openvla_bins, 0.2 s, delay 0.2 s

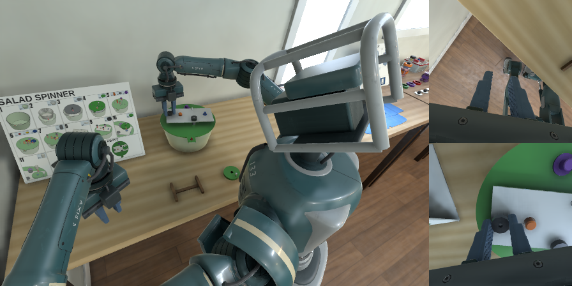R -187 -129 907, -8 73 68, 87 -28 41, 24. L -247 165 520, -9 74 67, 56 -52 65, 24. Base. Camera 695, 9 -73 -68

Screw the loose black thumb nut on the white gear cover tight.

128 128 128 121 193 189 0 128 128 128 128 128 128 57 128 128 128
